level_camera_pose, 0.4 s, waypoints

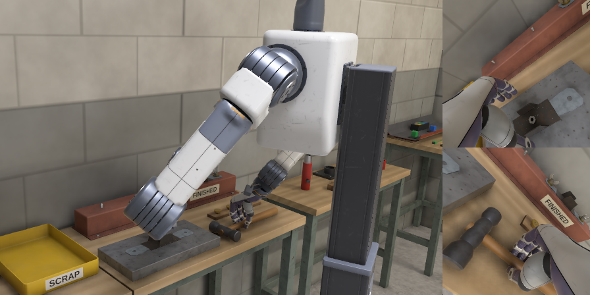R 97 651 1462, 4 100 4, -77 1 63, 14, tips 14 31 123, 20 61 124, 4 61 125, -13 62 122, -27 62 109. L -145 566 1281, 0 100 0, 71 0 -70, 87, tips 15 4 124, 21 -98 125, 4 -98 125, -12 -99 122, -28 -99 105. Base. Camera 669, 1 26 97, 100 -5 0
R524663615504600504423501563014t500500500i500500500m500500500r500500500l500500500 L464641570500600500571500430087t500500500i500500500m500500500r500500500l500500500 B500500500

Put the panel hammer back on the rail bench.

R523663615500600500423500564000t503517495i500494499m501494498r500496498l499498500 L463642570500600500571500430087
